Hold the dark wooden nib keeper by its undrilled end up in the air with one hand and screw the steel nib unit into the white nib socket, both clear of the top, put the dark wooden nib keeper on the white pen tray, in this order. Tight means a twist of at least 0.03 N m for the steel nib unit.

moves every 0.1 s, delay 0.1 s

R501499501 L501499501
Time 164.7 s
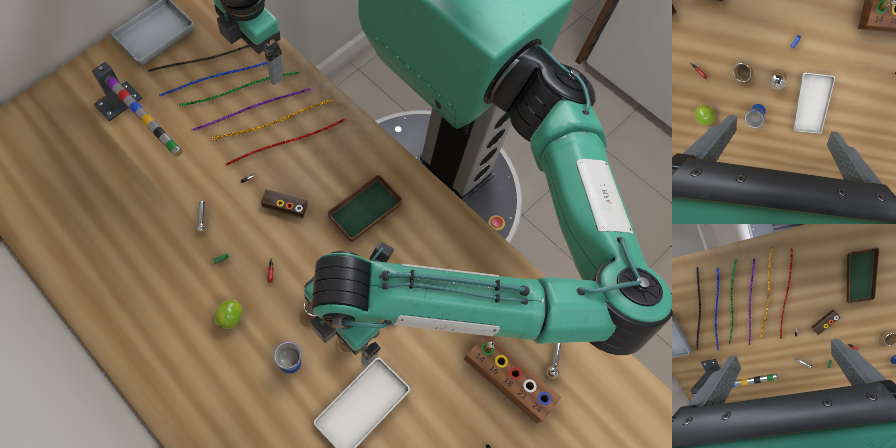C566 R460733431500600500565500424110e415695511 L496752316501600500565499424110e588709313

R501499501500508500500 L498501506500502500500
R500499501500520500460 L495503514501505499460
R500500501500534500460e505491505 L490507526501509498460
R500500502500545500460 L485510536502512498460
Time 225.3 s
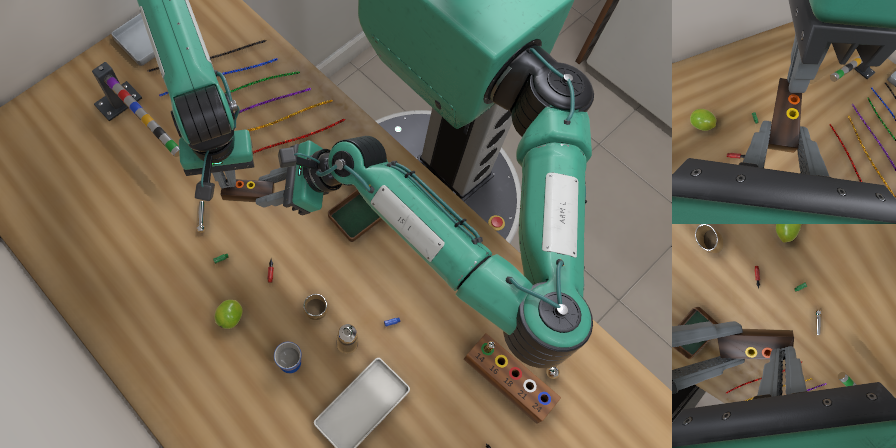C566 R447757383501600501400501505005e421694472 L461762380424565506508500600031e568725311

R501499501500551501500
R501499501500549501500
R500499501500544500500e508487498
R501499501500536500500
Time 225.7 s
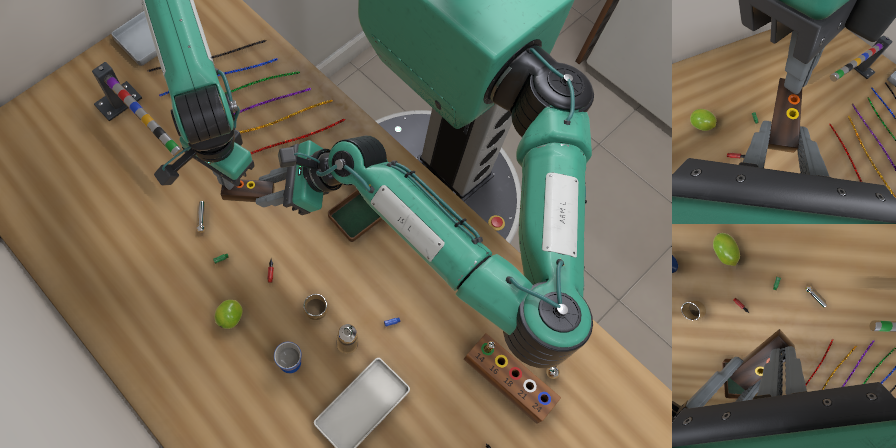C566 R447757383501600500429500571005e424688472 L461762380424565506508500600031e568725311

R500499502500521500500
R501499502500508500500
R500499501
hold
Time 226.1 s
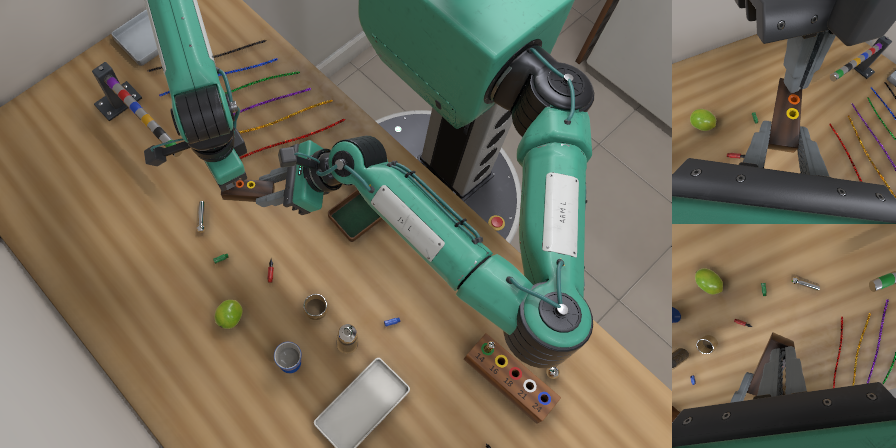C566 R447757383501600500450500587005e425686473 L461762381424565506508500600031e568725311

R501499501500501500500
R501499501500509500500
R501499501500519500500
R500499501500528500500
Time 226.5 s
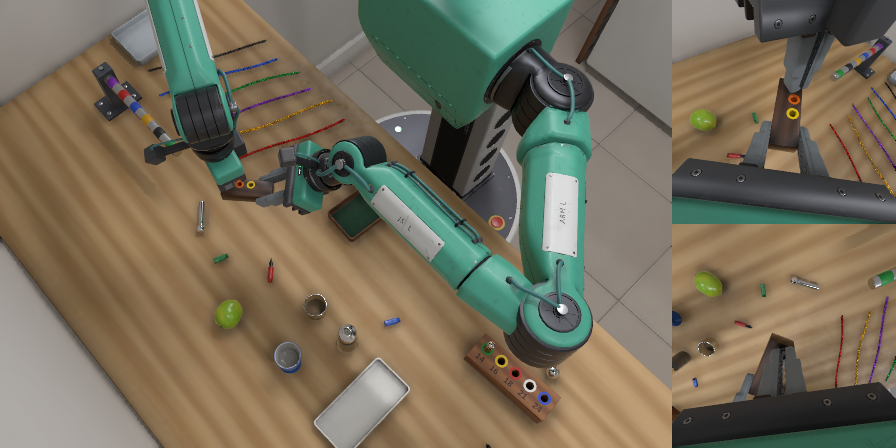C566 R447757383501600501455500589005e426685472 L461762380424565506508500600031e568725311

R501499502500532500500
R501499502500530501500
R501499501501524501500
R501499501500514500500
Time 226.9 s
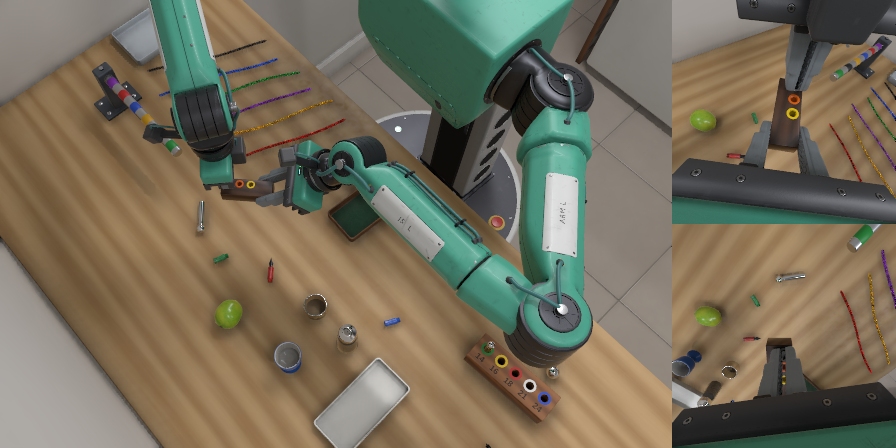C566 R447757384500600500501500600005e429681472 L461762381424565506508500600031e568725311

hold
R500499502500501500500
hold
R500499501500501500500
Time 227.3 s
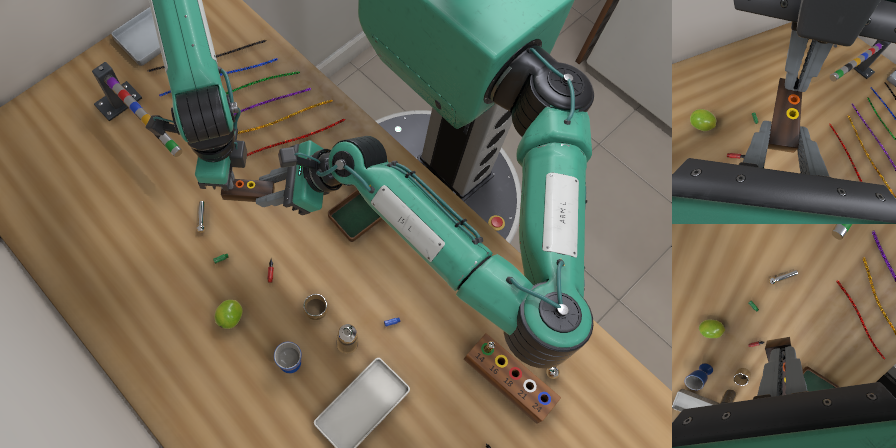C566 R447757384501600501509499600005e429681472 L461762381424565506508500600031e568725311

R501499501500509500500e504496498
R500499501500520500500
R501499501500528500500
R501499501500531500500
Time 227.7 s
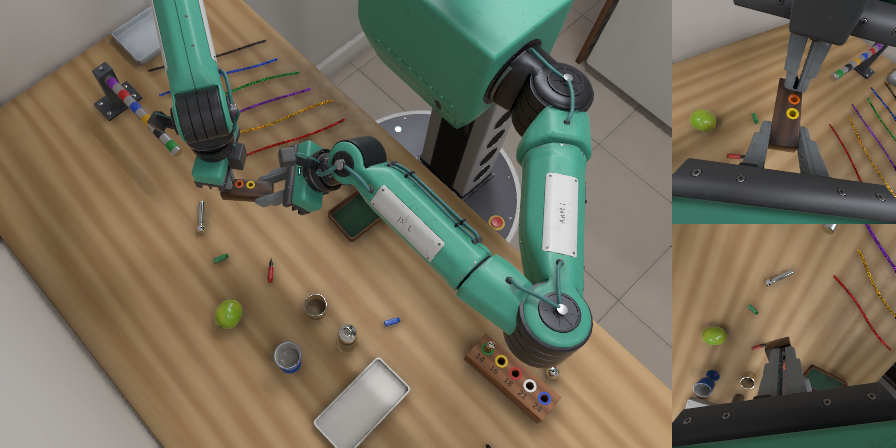C566 R447757383501600501523499597005e430679472 L461762380424565506508500600031e568725311

R501499502500529501500
R501499502500524501500
R501499501500515500500
R500499501
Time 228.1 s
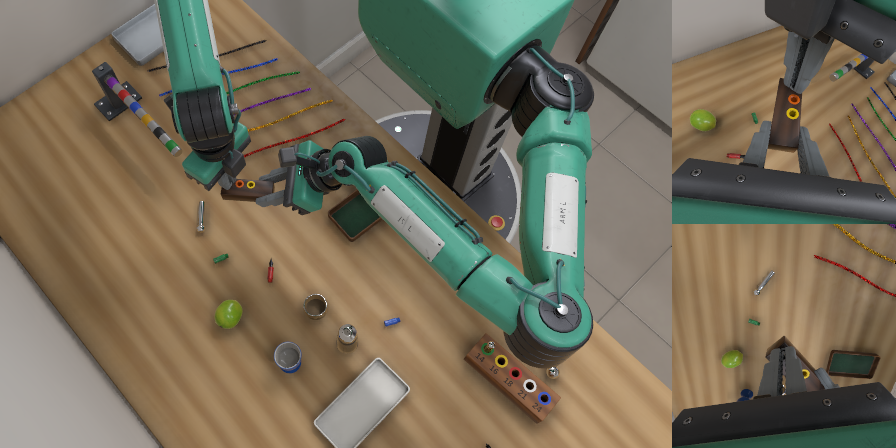C566 R447757384501600501563499578005e434674471 L461762381424565506508500600031e568725311

hold
hold
R501499502500514500500
R501499502500526501500
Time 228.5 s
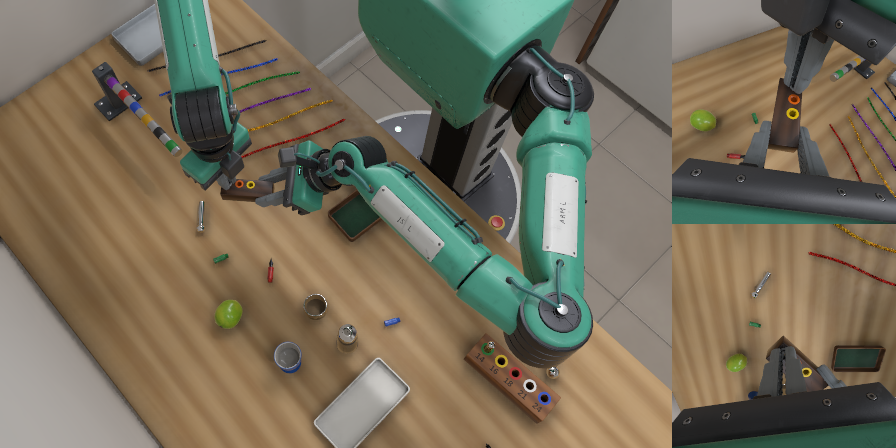C566 R447757383501600501566499575005e435674471 L461762380424565506508500600031e568725311

R501499501500520501500 L501499501500499500500
R501499501500508500500
hold
hold
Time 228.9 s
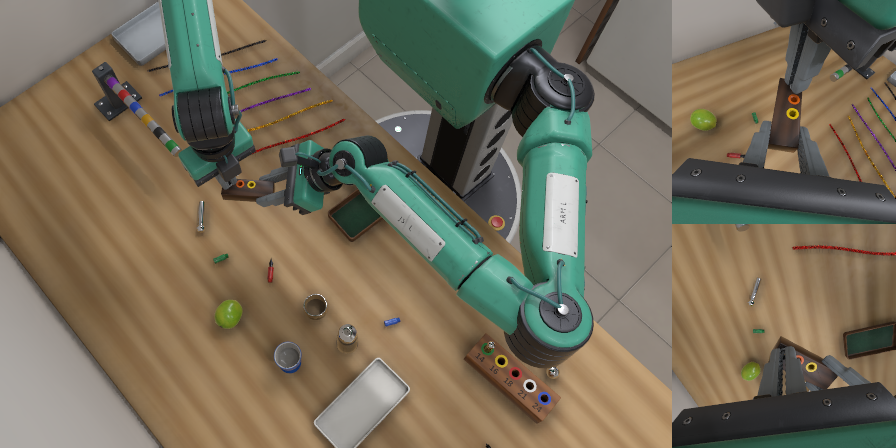C566 R447757383501600501582499557005e437672471 L461762380424565506508500600031e568725311

R500499501500500500513
hold
hold
hold
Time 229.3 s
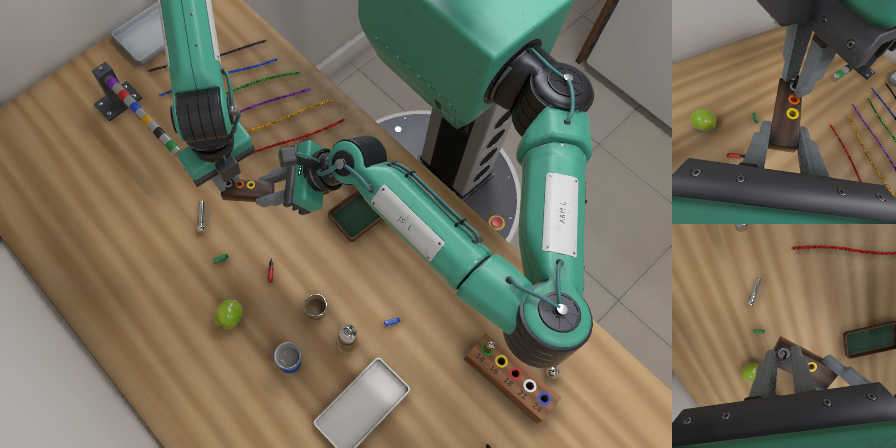C566 R447757383501600501582499557018e437672471 L461762380424565506507500600031e568725311

R500499502500497500500
R501499502500483500500
R501499501500468500500
R500499501499457499500 L500499501
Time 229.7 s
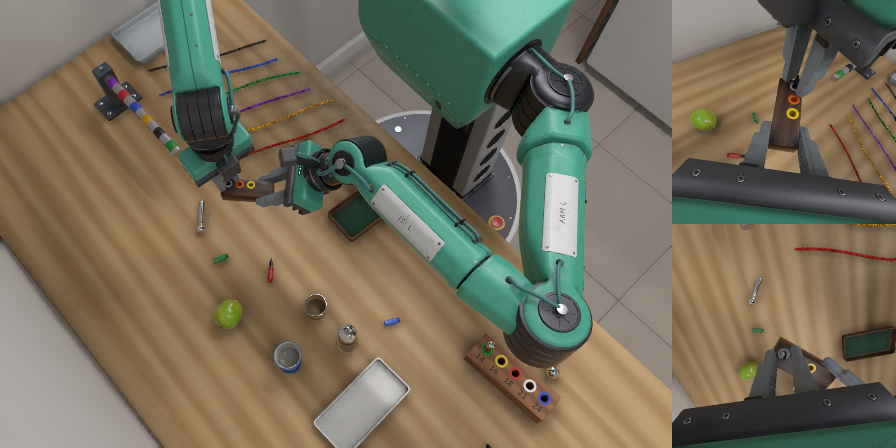C566 R447757384501600501571499570018e434674471 L461762380424565506507500600031e568725311

R500500501499452499500e486517500
R500500501500450500500
R501499501500449500500
R501499501499449499500
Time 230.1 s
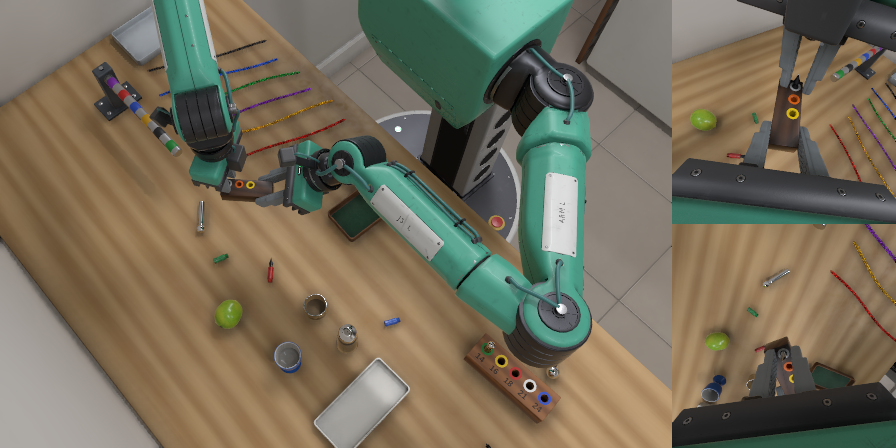C566 R447757383501600501509499600018e429681472 L461762380424565506507500600031e568725311

R500499501499449499500
R500499501500449500500
R501499501500450500500e491516498
R501500501499450499500
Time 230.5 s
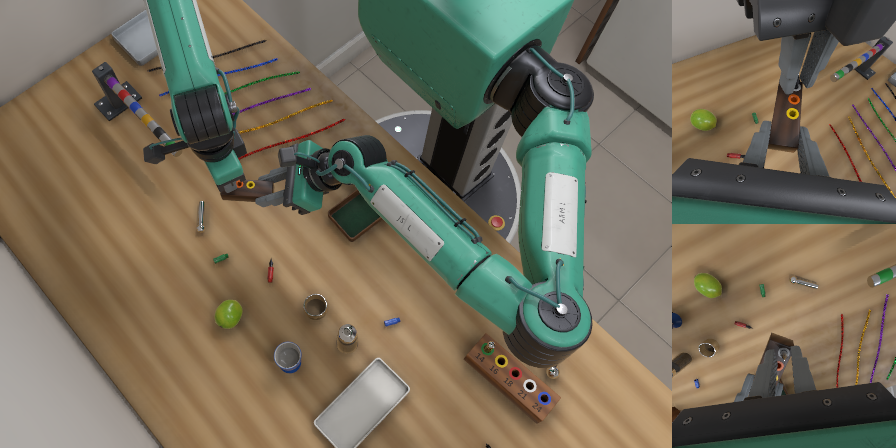C566 R447757383501600501446500584018e425687472 L461762380424565506507500600031e568725311

R500500501499449499500
R500500501500449499500e493515498
R501499501500450500500
R501499501499450500500
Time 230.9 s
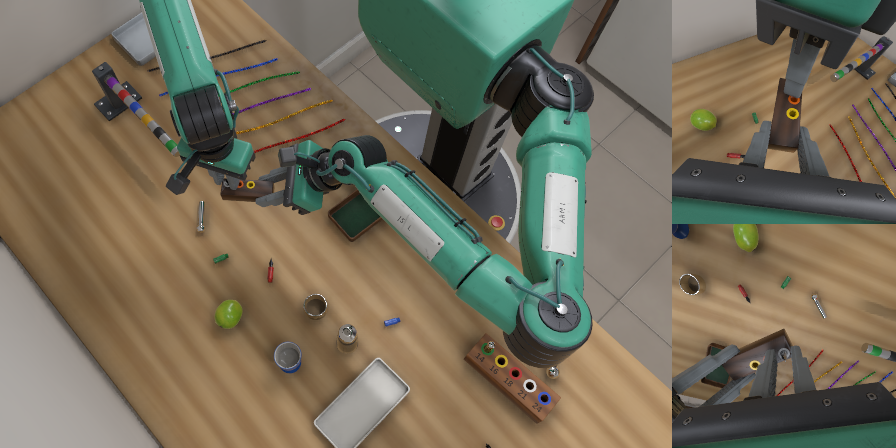C566 R447757383501600501403501525018e421693472 L461762380424565506507500600031e568725311

R501499501499451499500
R500499501500458499500
R500499501500467500500e498507497
R501499501500481500500
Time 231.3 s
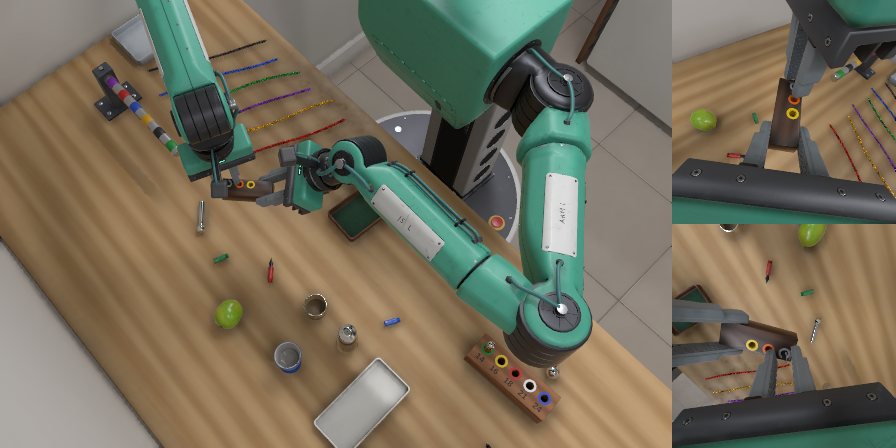C566 R447757383501600501412501452018e418700472 L461762380424565506507500600031e568725311

hold
hold
hold
R500500501500500500482
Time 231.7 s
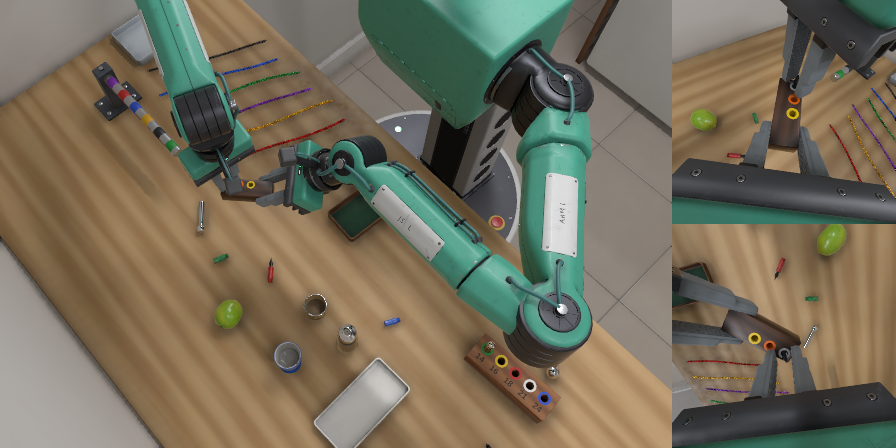C566 R447757383501600501418501442018e418700472 L461762380424565506507500600031e568725311

hold
hold
hold
R501499502500506500500
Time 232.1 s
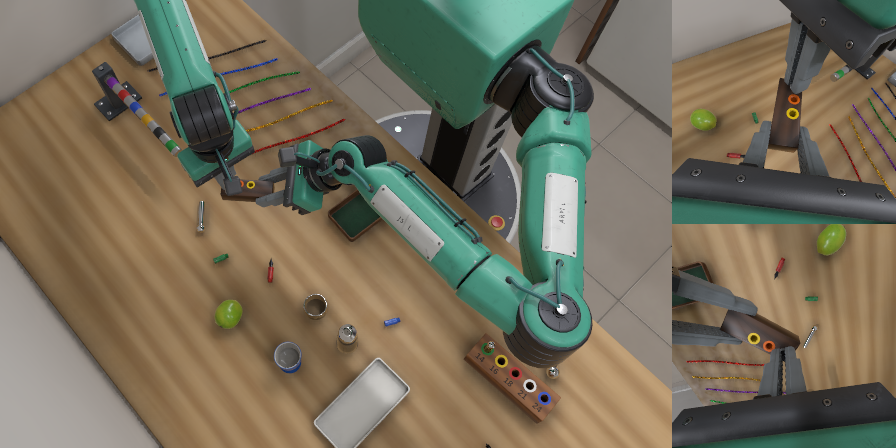C566 R447757383501600501418501442005e418700472 L461762380424565506508500600031e568725311

R501499502500516500500
R501499501500526501500
R501499501500533501500
R501499501500534500500
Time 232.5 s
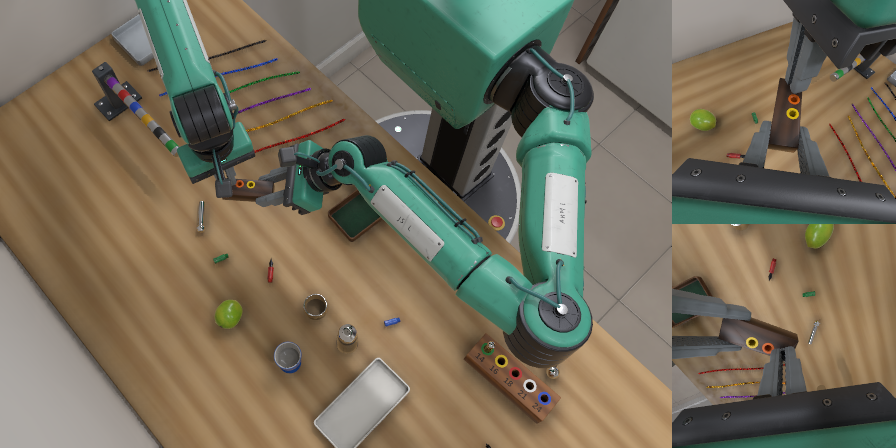C566 R447757384501600501408501461005e419699472 L461762381424565506508500600031e568725311

R501499501500530500500e504492500
R500499501500522500500
hold
hold
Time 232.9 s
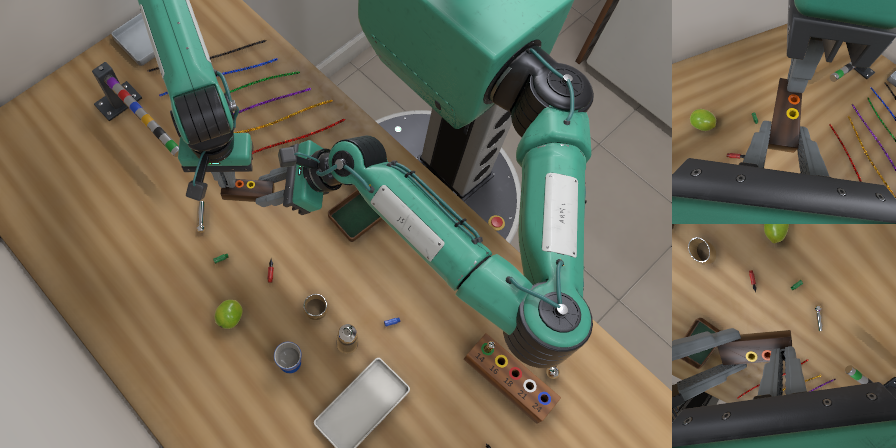C566 R447757383501600501400501504005e420695472 L461762380424565506508500600031e568725311

hold
R501499502500510501500
R501499502500521501500
R501499501500529500500
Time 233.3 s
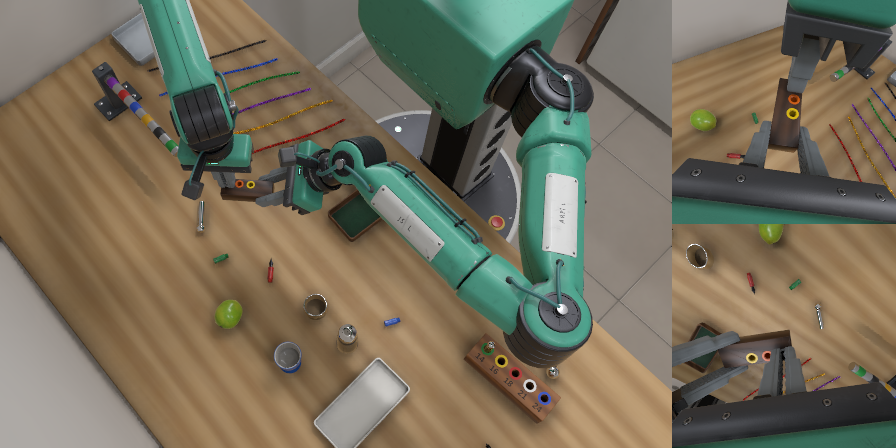C566 R447757383501600501401500514005e421694472 L461762381424565506508500600031e568725311

R501499501500532500500
R501499501500530500500
R501499501500524500500e505491498
R501499501500514500500
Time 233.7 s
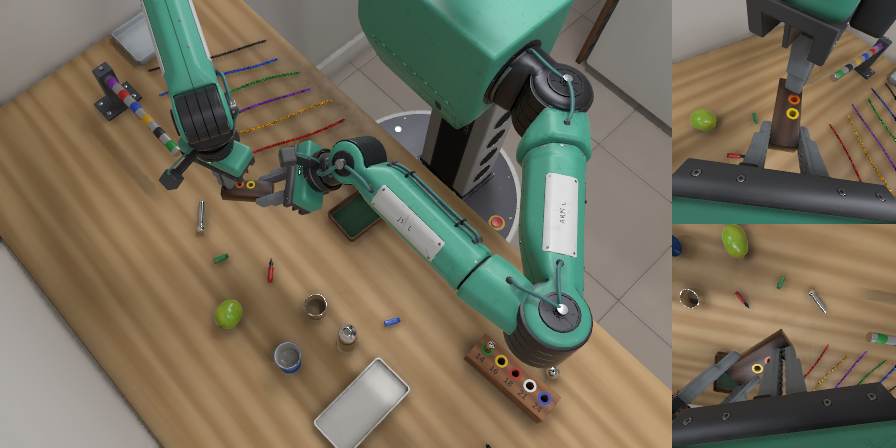C566 R447757383501600500416501554005e422690473 L461762380424565506508500600031e568725311

hold
R501500501500501500500
hold
R501499501500502500500
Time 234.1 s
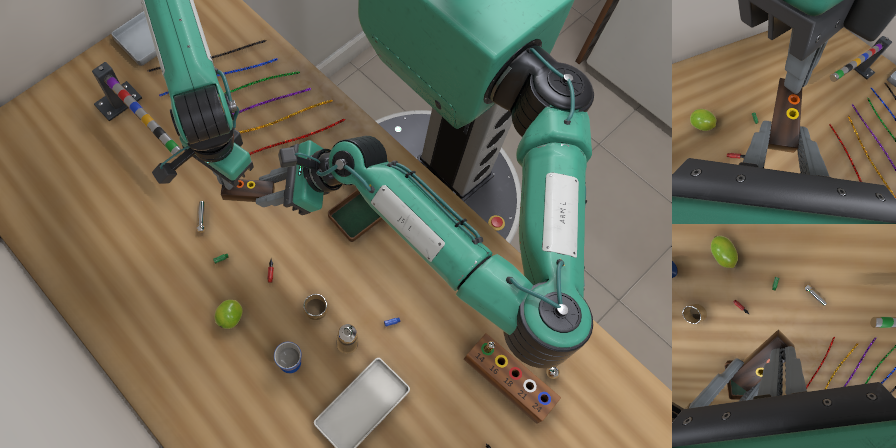C566 R447757383501600500421501561005e423690473 L461762380424565506508500600031e568725311

R501499501500510501500
R501499501500519501500
R501499501500523500500
R501499501500522500500
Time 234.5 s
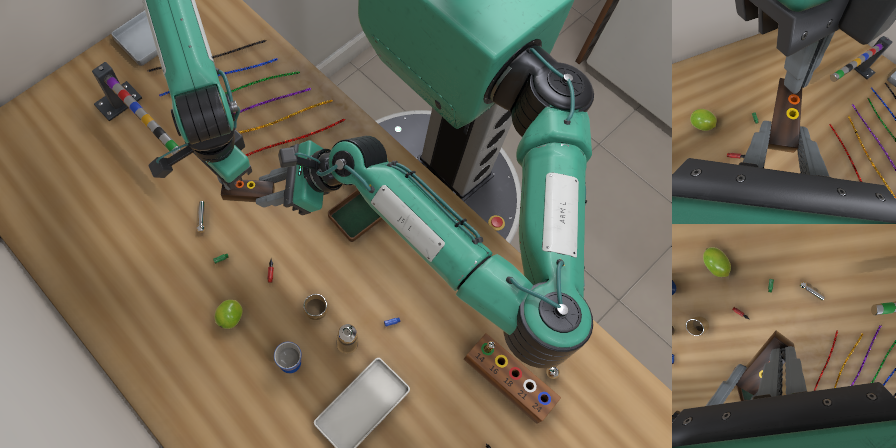C566 R447757383501600501436500577006e424688472 L461762380424565506508500600031e568725311

R500499501500515500500
hold
hold
R501499501500501500518
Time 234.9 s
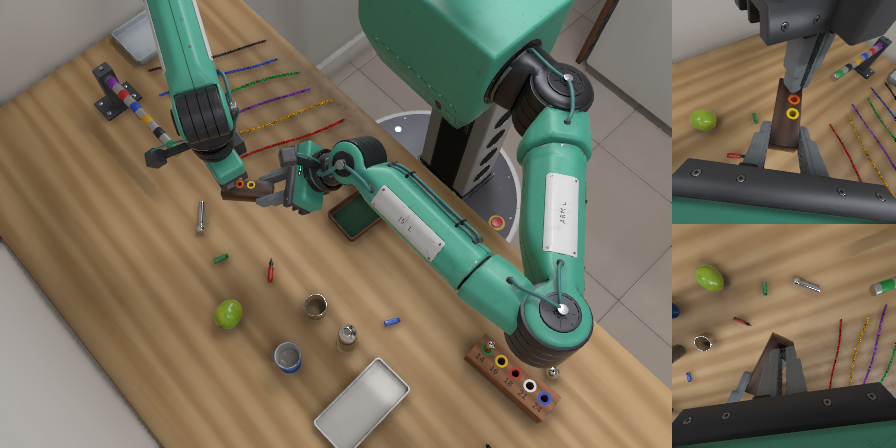C566 R447757383501600501446500584006e425687472 L461762380424565506508500600031e568725311

hold
hold
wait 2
R500494501
R500487501
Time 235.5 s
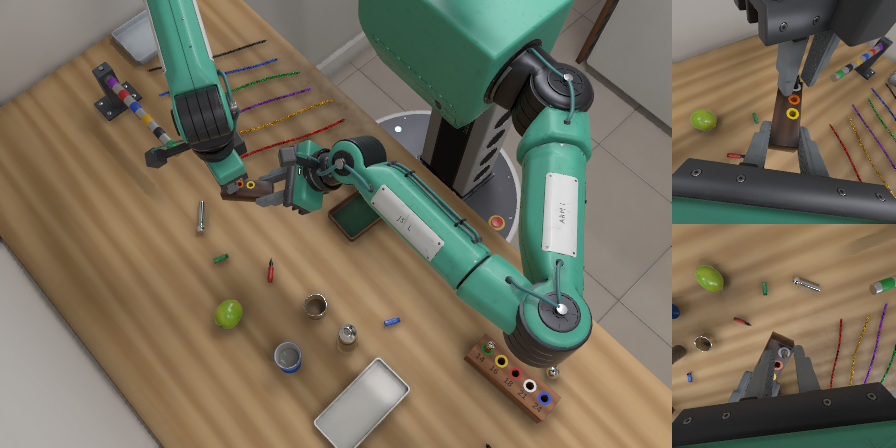C566 R447756383501600501447500585024e425687472 L461762380424565506507500600031e568725311

R500481501
R500478502 L502499500
R497478505 L506500491500497500500
R492482510 L512502481500494500500
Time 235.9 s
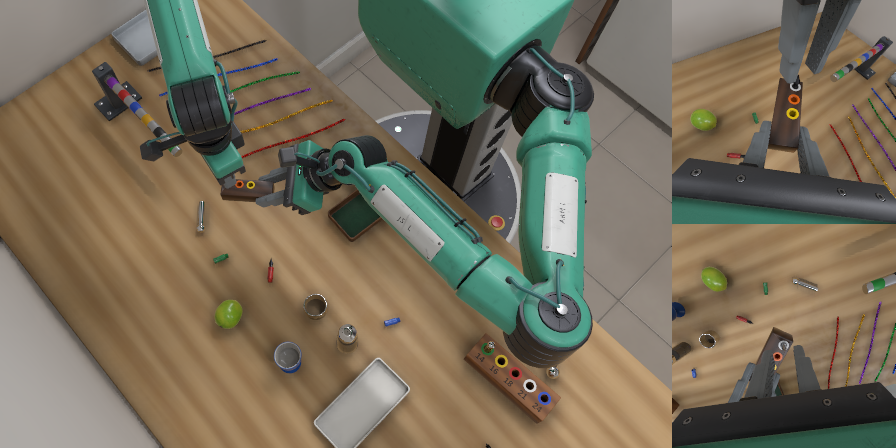C566 R447750383501600501447500585024e426685473 L461762380424565506507500600031e568725311

R482490522 L520503468500491500500
R473497534e489501535 L526504458500488500500
R471501537499500501500e488504537 L528505454500487500500
R475503532e489507531 L529505455499487500500
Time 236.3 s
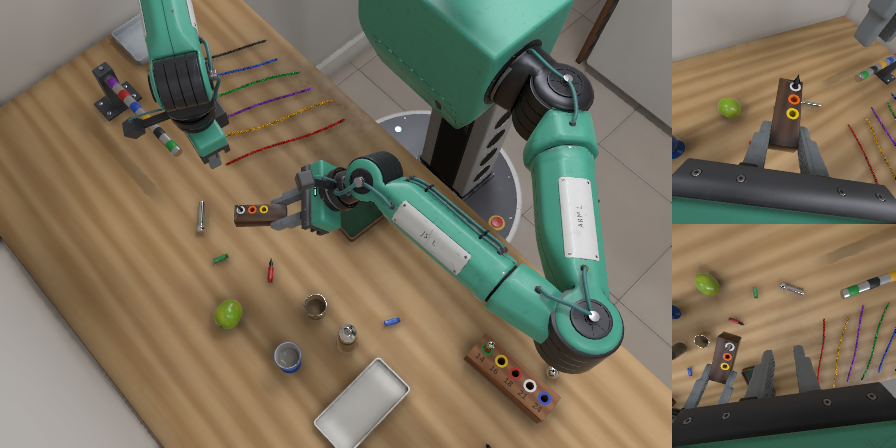C566 R438745394501600500447500585024e422684488 L470764365424565495492499600031e587728309

R482503523 L529505453499487500500
R488502515 L529505452500487500500
R495500507 L529505453500487500500
L529505454499487500500
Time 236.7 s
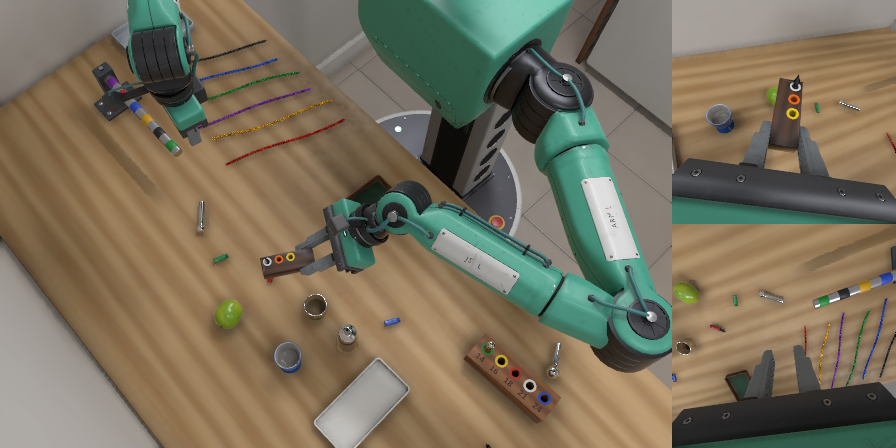C566 R431747402500600500447500585024e420686495 L482766344426564480474499596031e607732311

L529505454499487500500
L530504453500487500500
L530504453500487500500
L529505454500487500500
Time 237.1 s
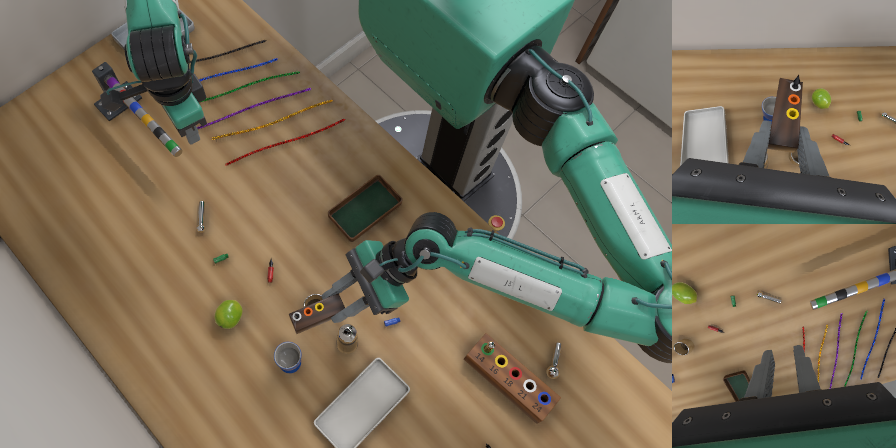C566 R431747402500600500447500585024e420686495 L493769326430564468458500591031e620734315

L529509455499487500500
L528514457499487500500
L523526465500487500500
L517537474500488500500e504505501
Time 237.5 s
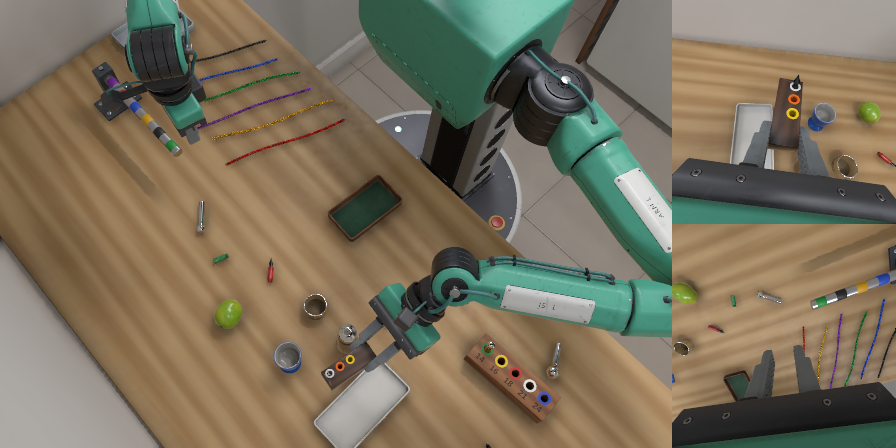C566 R431747402500600500447500585024e420686495 L507774305438564454440500580031e633737321

L510541486499490500500e497505498
L504537496499493500500e491505495
L501528501500496500500
L501518502
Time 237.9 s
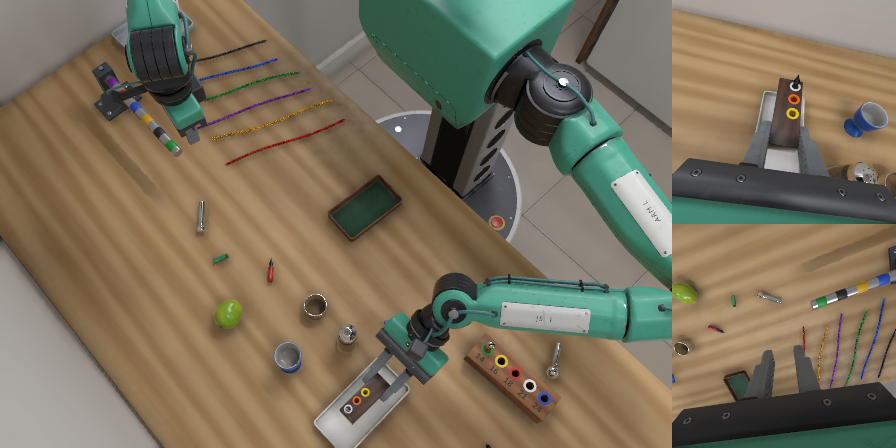C566 R431747402500600500447500585024e420686495 L510791299445564446430500571031e631739320

L501508502
hold
hold
hold
hold
